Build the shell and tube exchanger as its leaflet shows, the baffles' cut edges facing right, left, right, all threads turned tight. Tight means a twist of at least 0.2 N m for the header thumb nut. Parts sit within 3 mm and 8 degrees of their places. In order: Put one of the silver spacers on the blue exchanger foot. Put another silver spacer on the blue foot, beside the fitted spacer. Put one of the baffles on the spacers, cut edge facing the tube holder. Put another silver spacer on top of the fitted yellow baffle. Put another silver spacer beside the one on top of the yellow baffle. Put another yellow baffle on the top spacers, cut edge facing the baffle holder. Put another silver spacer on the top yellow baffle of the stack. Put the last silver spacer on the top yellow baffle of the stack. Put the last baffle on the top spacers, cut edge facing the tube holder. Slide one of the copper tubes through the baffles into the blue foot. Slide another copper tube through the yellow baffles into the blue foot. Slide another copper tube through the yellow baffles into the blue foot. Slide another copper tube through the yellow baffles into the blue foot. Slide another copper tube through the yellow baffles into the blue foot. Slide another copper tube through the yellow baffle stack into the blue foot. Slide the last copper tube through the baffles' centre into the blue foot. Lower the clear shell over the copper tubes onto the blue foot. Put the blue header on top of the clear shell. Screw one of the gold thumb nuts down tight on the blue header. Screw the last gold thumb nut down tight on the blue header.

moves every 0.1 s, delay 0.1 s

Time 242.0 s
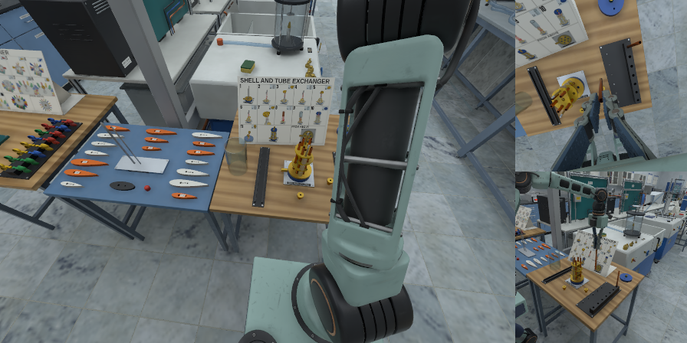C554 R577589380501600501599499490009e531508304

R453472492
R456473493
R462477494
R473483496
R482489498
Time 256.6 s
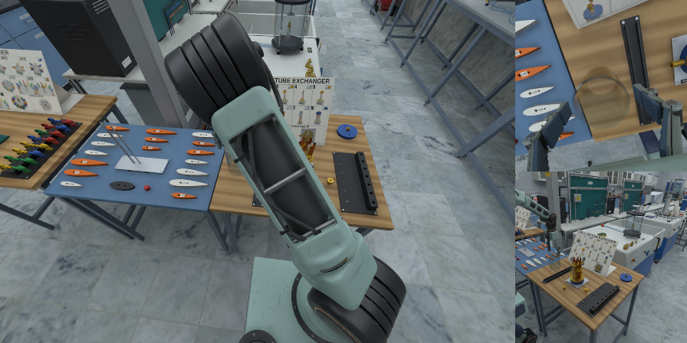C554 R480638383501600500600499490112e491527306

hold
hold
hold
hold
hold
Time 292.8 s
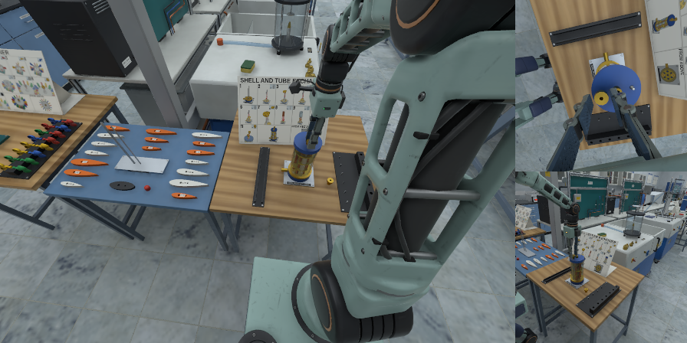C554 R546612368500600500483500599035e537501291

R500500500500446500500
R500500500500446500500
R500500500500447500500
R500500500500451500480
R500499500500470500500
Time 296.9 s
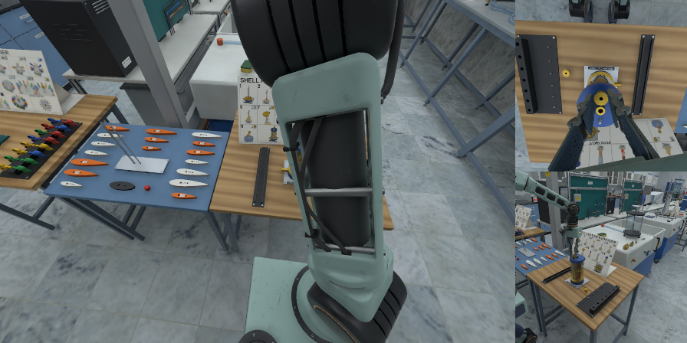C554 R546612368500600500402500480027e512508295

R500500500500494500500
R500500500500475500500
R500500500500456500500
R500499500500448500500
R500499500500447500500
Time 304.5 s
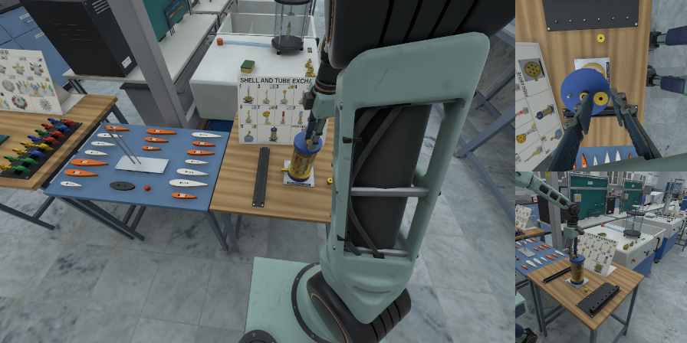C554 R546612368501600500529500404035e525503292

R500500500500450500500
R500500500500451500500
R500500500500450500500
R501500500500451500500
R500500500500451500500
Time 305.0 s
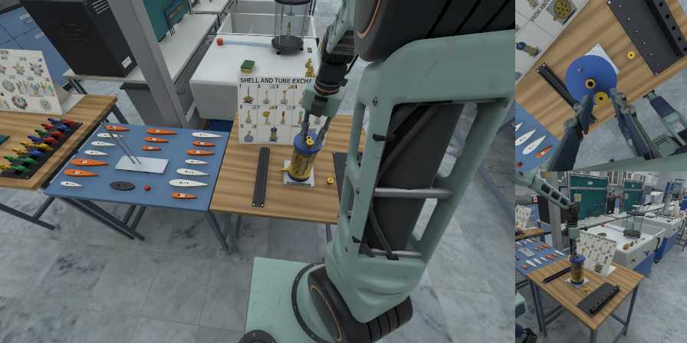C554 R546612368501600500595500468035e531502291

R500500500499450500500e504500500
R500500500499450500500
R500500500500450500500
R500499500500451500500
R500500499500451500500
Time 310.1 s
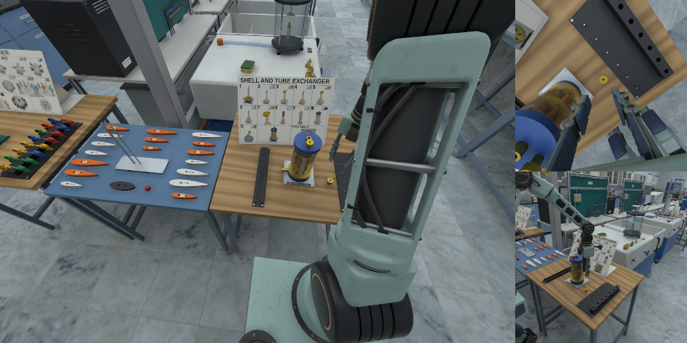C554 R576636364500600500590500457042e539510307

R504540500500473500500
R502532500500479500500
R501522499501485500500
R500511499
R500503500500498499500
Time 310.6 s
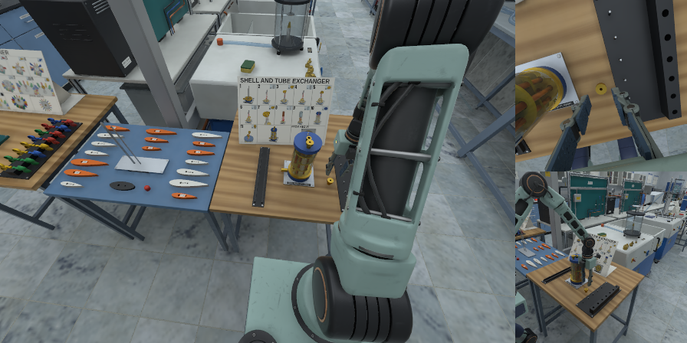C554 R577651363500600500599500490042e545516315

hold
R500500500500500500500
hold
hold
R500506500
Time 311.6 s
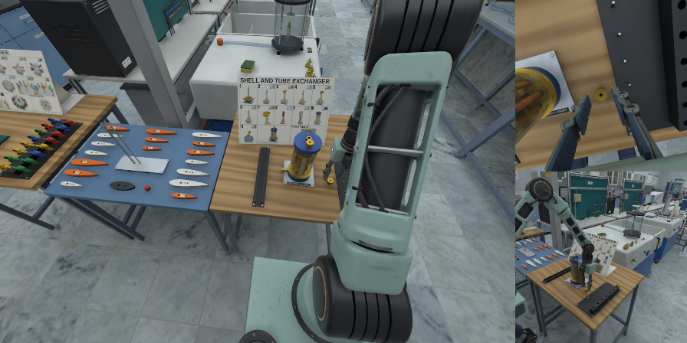C554 R578660363500600499600500490042e547520319

R500508500
R500502500
hold
R500500500500500500472
hold
hold
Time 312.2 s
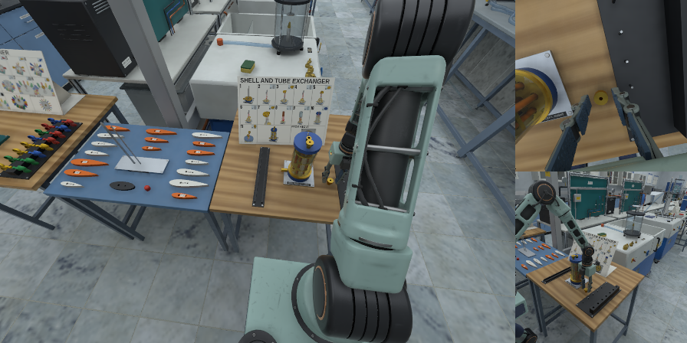C554 R578663364500600499600500490039e548522322

hold
hold
hold
hold
hold
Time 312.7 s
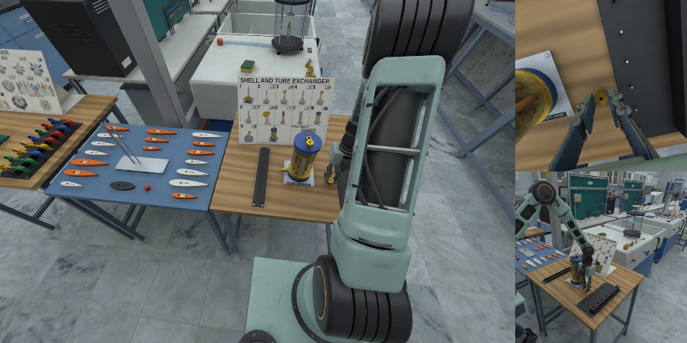C554 R578663364500600499600500490025e548522322

R500491500500497500500
R500481500500492500500
R499472500500484500500
R499467500500476500500
R499465501500471500500
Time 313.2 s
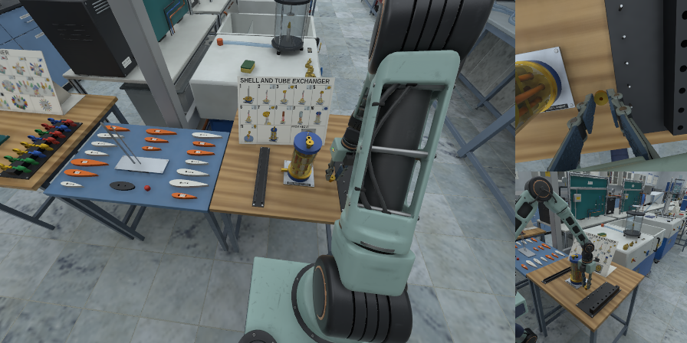C554 R577654364500600500600500509025e548515314

R498465502500470500500
R497466503500470500500
R496467503500470500500e498488481
R496467503500470500500
R494469504499470500500
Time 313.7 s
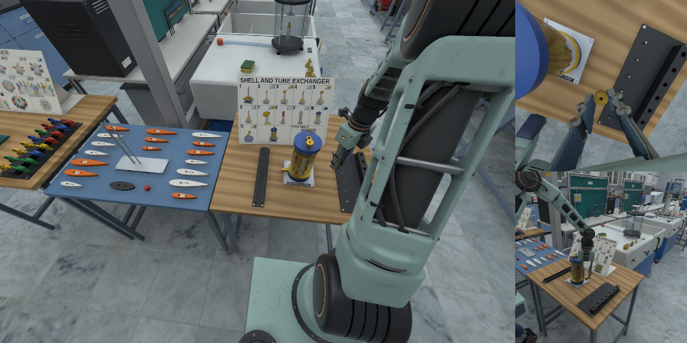C554 R576635365500600500579499562025e548507302

R493470505499470500500
R492471505500470500500
R491471506500469500500
R490473507500470500500
R489476508500470500500
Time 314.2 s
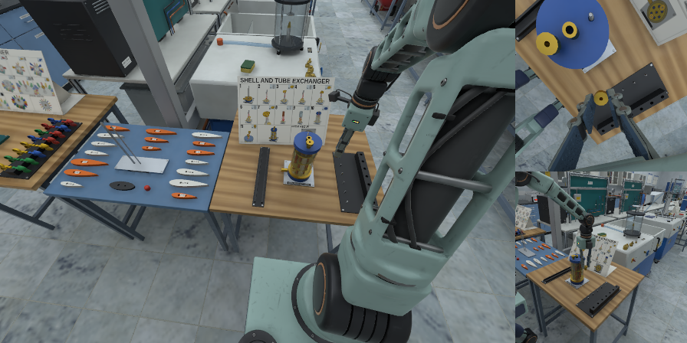C554 R571618368501600500531500595025e548503295

R487477509500469501500
R486479509499469501500
R484481511499469500500
R482484513500470500500
R480486514500470500500
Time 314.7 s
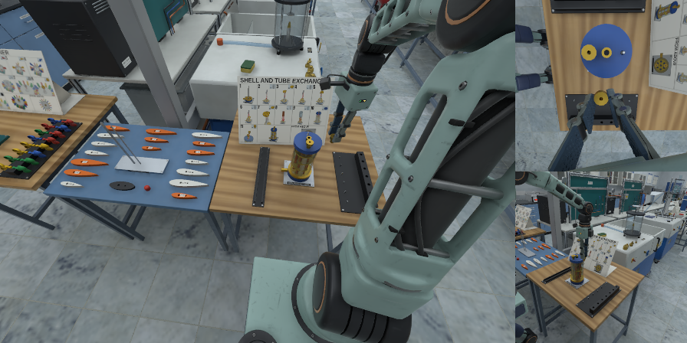C554 R564607373500600499473501596025e548503294

R478489515500470500500
R475492516501469500500
R474497517501470500500
R476502517500471500500
R484510512500476500500
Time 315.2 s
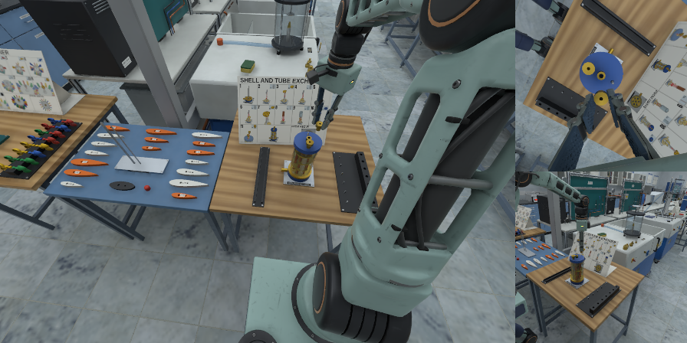C554 R551603382501600500424501566025e547505299

R492515505500481501500
R497510501500489501500
hold
hold
hold
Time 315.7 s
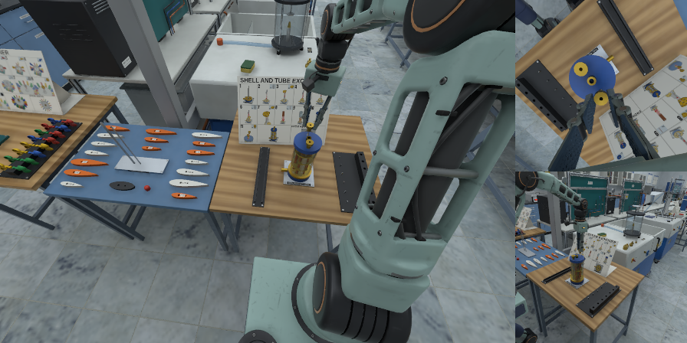C554 R547607384500600499411501546025e548507302

R500501500
R500503500
R500505499
R500505499
R500505500
R500505500
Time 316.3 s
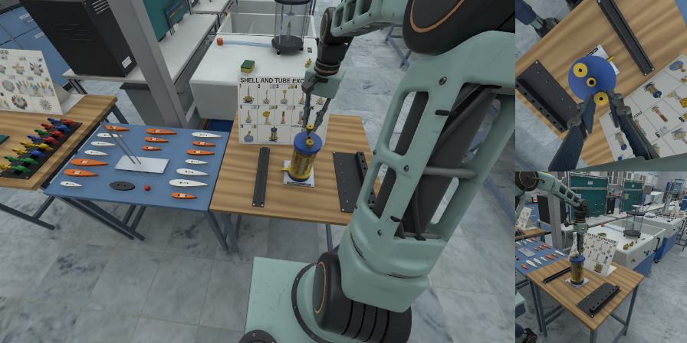C554 R547609384500600499411501546025e548507302

R500506500
R500500500
hold
hold
hold
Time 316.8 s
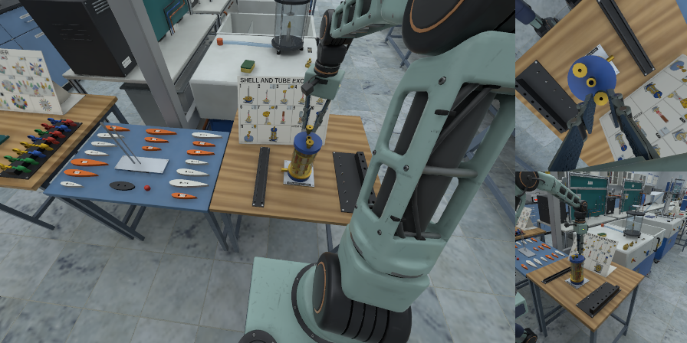C554 R547610384500600499411501546025e548507302

hold
hold
R500497500
R500495500
R500495500
hold
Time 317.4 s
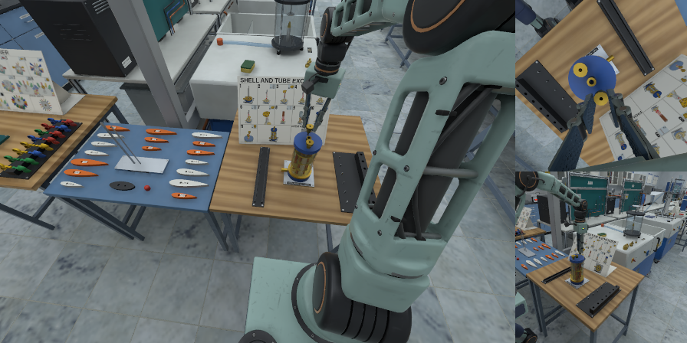C554 R547608384500600499411501546025e548507302

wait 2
R500501500
R500503500
R500505500
R500505500
R500504500
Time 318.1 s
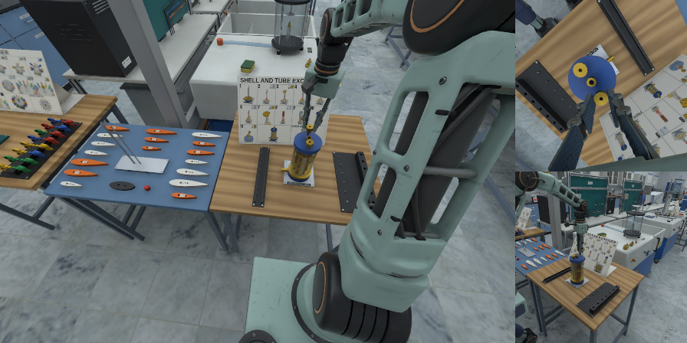C554 R547610384500600499411501546025e548507302

R500505501
R500500500
hold
hold
hold
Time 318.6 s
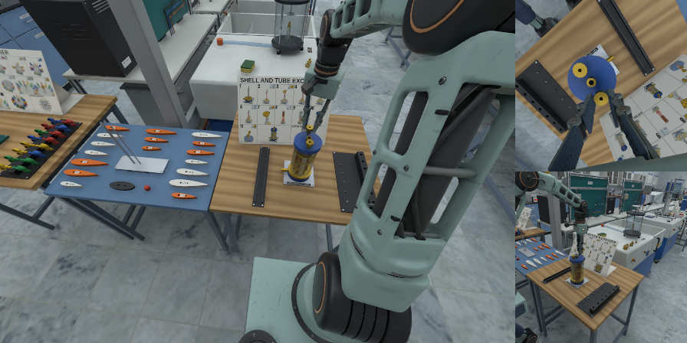C554 R547610384500600499411501546025e548507302

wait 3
R500502501
R500503501
hold
R500504501
hold
R499504500
R500503501
R500504502
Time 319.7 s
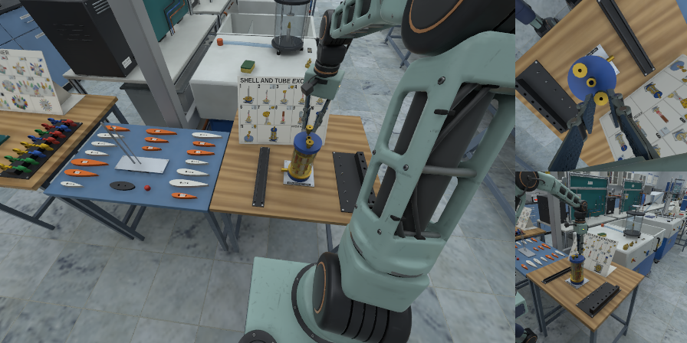C554 R547610384501600500411501546025e548507303

hold
R501503501
R501503500
hold
R500504499
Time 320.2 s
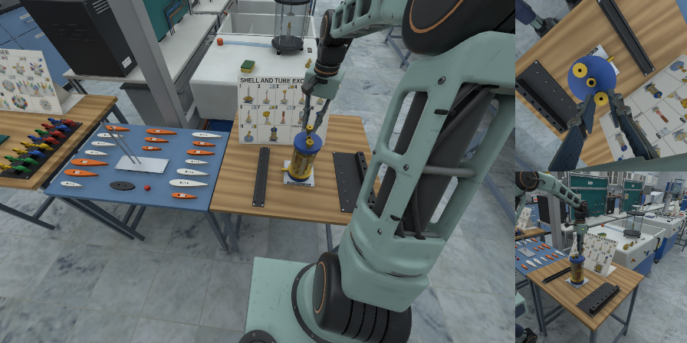C554 R547610384500600500411500546025e548507303

hold
R499504500500500500500
R499503500
R498503500
R498504501
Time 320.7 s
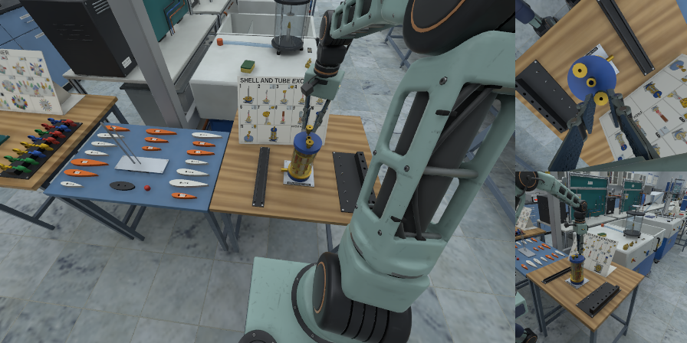C554 R547610384501600500411501546025e548507302

hold
R498503502
R499504503
hold
R501503501
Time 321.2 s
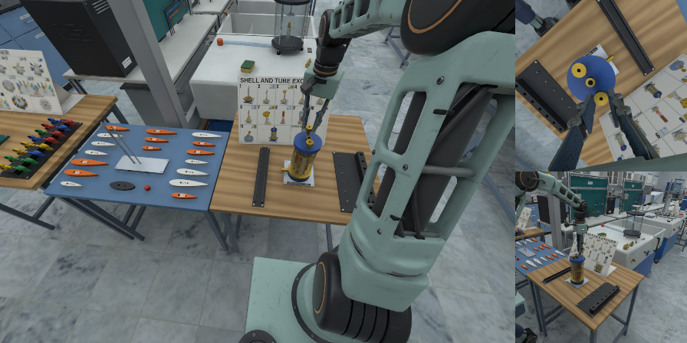C554 R547610384501600499411501546025e548508303

R502503501
R503504501
R504504501
R502503499
R500500499
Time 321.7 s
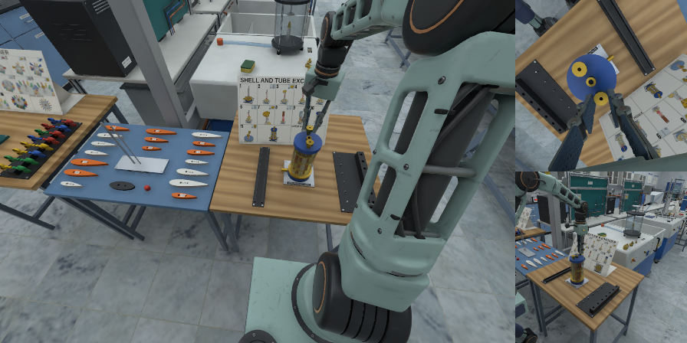C554 R548611384500600500411500546025e548508303

R500501499
R500502500
R500503500
R500504500
R501504500500500501500
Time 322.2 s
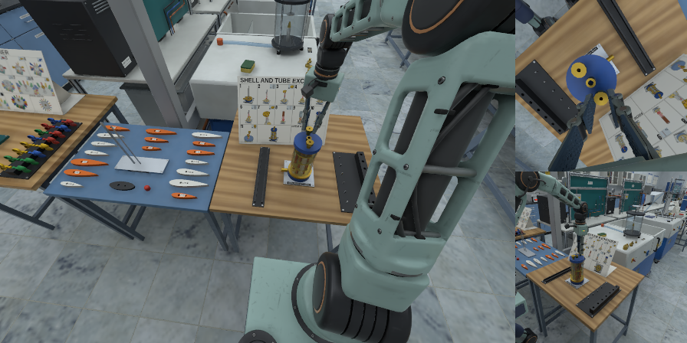C554 R547612384500600500411500546025e548508303

hold
R500505500
R500505500499500500500
hold
R500504500
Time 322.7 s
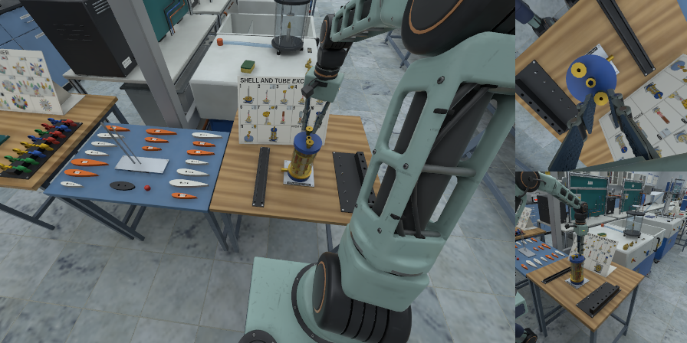C554 R547612384500600500411500546025e548508304

hold
hold
R500500501500500500500
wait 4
R500500501500522500500
R500500501500544500500
R500500501500553500500
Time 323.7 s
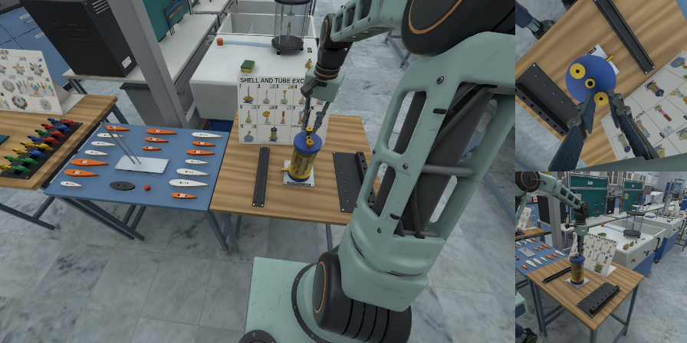C554 R547612384499600500424500565025e547508303

R500501501499553500500
R500501501499553500500
R500501501499552500500
R500501501499552499500
R500501501499553500500
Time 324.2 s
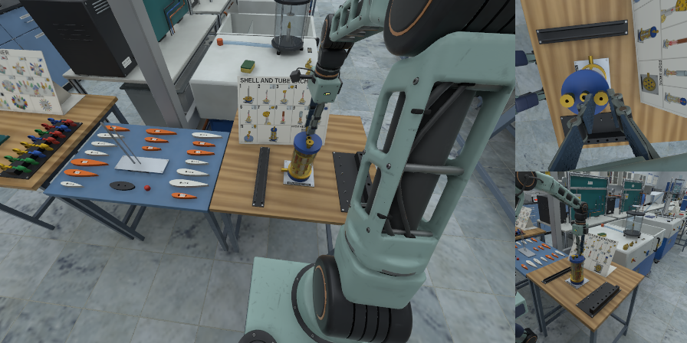C554 R547612384499600500513500599025e542508304

R500501501499553500500
R500501501499553500500
R500501501499553500500
R500501501499553500500
R500501501499553500500e487502502
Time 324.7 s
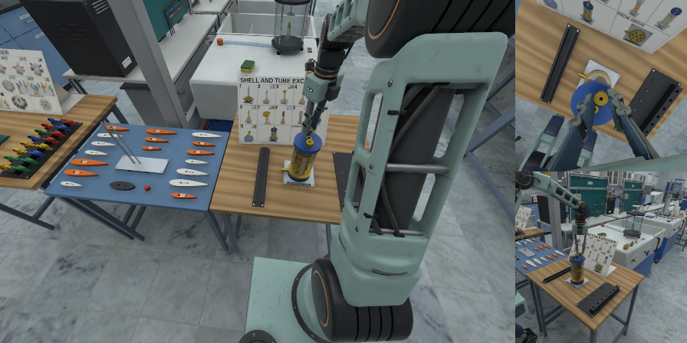C554 R547612384500600500591500542025e537508304

R500501501500553500500
R500501501500553500500
R500501501500553500500
R500501501500552500500
R500501501500552500500
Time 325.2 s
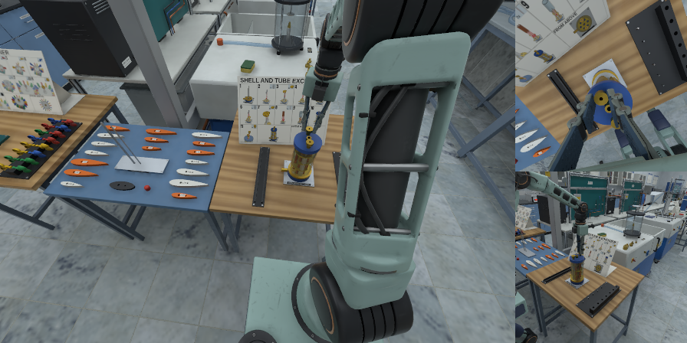C554 R547612384500600500584500446025e531509305

R500501501500553500500
R500501501500552500500
R500501501499552500500
R500501501499553500500e485505504
R500501501499553500500
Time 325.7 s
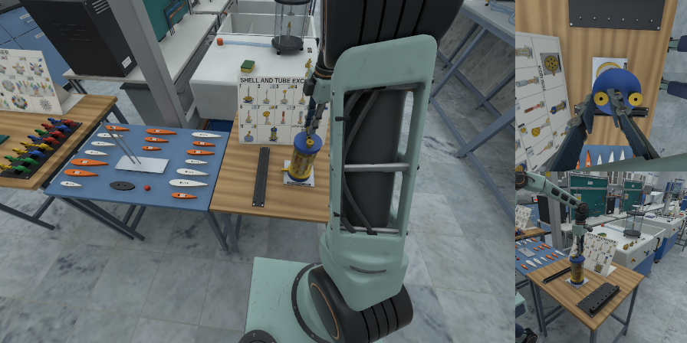C554 R547612384499600500500500400025e525510306

R500501501499553499500
R500501501499552499500
R500501501500553500500
R500502501500553500500
R500502501499549500500
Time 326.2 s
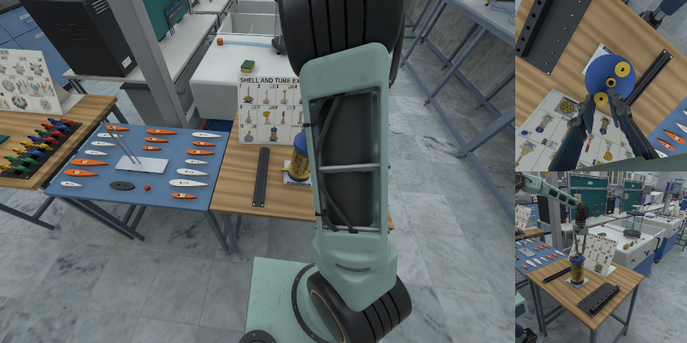C554 R548612384500600500415500447025e517513307

R500502501499530500500
R500501501500510500500
hold
hold
R500501500500499500510
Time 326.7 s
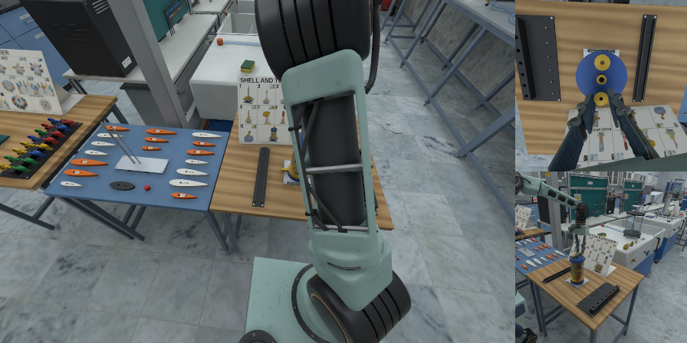C554 R548612384500600499402500481025e515514308

R500500500500495500509
R500499500500477500500
R501499500501458500500
R500500500501450501500
R500500500500449500500e511496498
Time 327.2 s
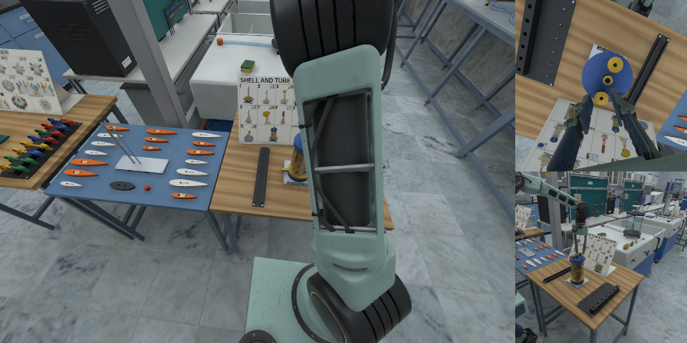C554 R547612384499600500426499433034e520512306

R500499500500449500500
R499500500500448500500
R500500500501449501500
R500500500501449501500
R501500500500449500500
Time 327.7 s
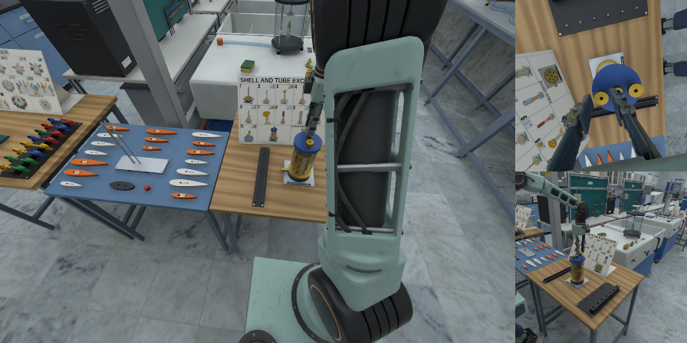C554 R547611384499600500515500401034e527510305

R500499500500449500500
R500500500500449500500
R500500500501449500500
R500500500501449501500
R500500499500449500500
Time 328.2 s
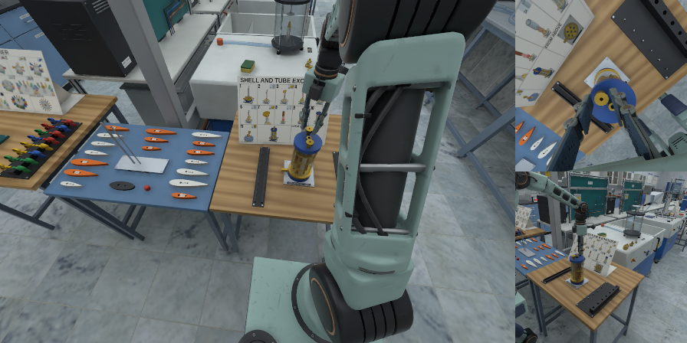C554 R548611384500600500590500457034e533508304

R500500500500449500500
R499500500500448500500
R500500500500449500500e506499499
R500500500500449500500
R500500500500449500500
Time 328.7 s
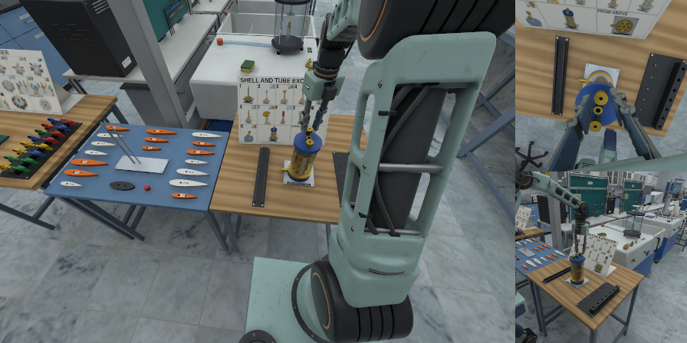C554 R547611384500600499590500543034e537508304

R501500500501449501500
R500500500501449501500
R500499500500449500500
R500499500500449500500
R500500500501449500500
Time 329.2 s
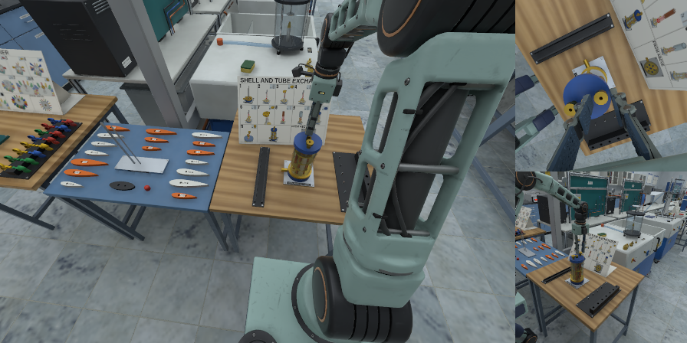C554 R548611384500600499505501600034e543508303

R500500500501448500500
R500500500500448500500
R500500500500449500500
R500500500501453500480
R500500500500472500500
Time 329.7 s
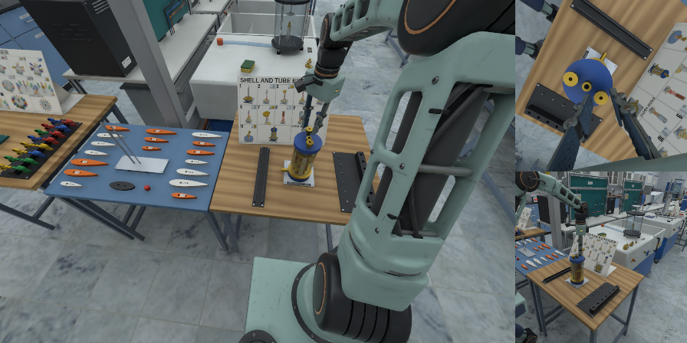C554 R548611384500600500421500561034e548508303

R500500500500495500500
R500501500500522500500
R500501500500542500500e489499501
R500501500499550500500
R500501500500552500500
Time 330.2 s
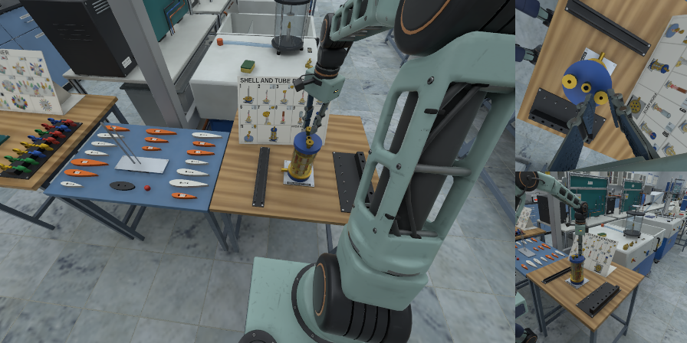C554 R548611384500600499455500589025e545508303

R500501500500552500500
R500501500499551500500
R500501500499551500500
R500501500499552500500
R500501500499552500500
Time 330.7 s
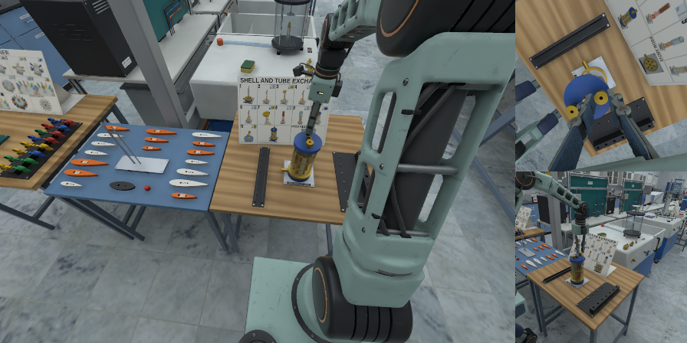C554 R548611384500600500550500586025e540507303

R500501501499551500500
R500501501499551500500
R500501501499551500500
R500501501500551500500
R500501501500551500500e488502501
